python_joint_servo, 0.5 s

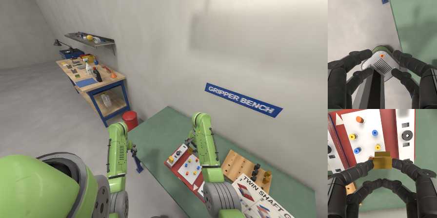R joints -21 11 50 53 118 150 82, 541 -25 253, 0 -1 -100, 54 84 -1, 23, tips 18 -19 146, 18 20 146, -18 4 141, -18 -6 141. L joints 30 -35 75 70 125 142 -131, 376 368 208, 0 0 -100, 71 -71 0, 33, tips 18 24 147, 18 -25 147, -18 -25 147, -18 25 146. Torso joints 847. Base. Camera 114 29 904, 72 25 -64, 33 -94 0
right.servo_j([-0.363, 0.189, 0.867, 0.923, 2.056, 2.616, 1.425])
right.gripper.move(0.023)
right.move_thumb(0.018, -0.019, 0.146)
right.move_index(0.018, 0.020, 0.146)
right.move_middle(-0.018, 0.004, 0.141)
right.move_ring(-0.018, -0.006, 0.141)
left.servo_j([0.526, -0.606, 1.308, 1.218, 2.175, 2.481, -2.278])
left.gripper.move(0.033)
left.move_thumb(0.018, 0.024, 0.147)
left.move_index(0.018, -0.025, 0.147)
left.move_middle(-0.018, -0.025, 0.147)
left.move_ring(-0.018, 0.025, 0.146)
torso.move(0.847)
base.move(0.000, 0.000, 0.000)

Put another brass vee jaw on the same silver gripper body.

right.servo_j([-0.534, 0.353, 0.578, 0.948, 2.235, 2.395, 1.631])
right.gripper.move(0.008)
right.move_thumb(0.018, 0.012, 0.130)
right.move_index(0.018, -0.023, 0.120)
right.move_middle(-0.018, -0.022, 0.124)
right.move_ring(-0.018, 0.021, 0.124)
left.servo_j([0.525, -0.608, 1.309, 1.220, 2.175, 2.482, -2.278])
left.gripper.move(0.032)
left.move_thumb(0.018, 0.025, 0.147)
left.move_middle(-0.018, -0.024, 0.147)
